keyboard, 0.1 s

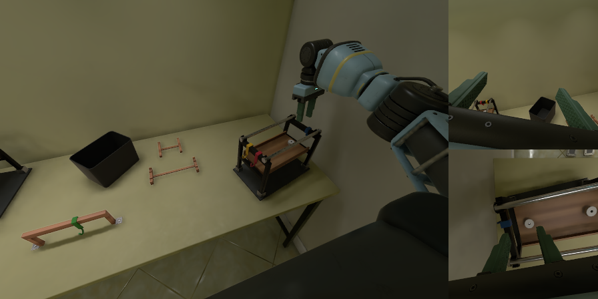R 299 370 562, 10 99 -13, -84 2 -55, 42. L -488 22 86, -23 7 97, 91 37 19, 110. Base. Head -20 44. Camera 638, 0 70 72, 100 0 0

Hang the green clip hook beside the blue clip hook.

B 1 13 0.0
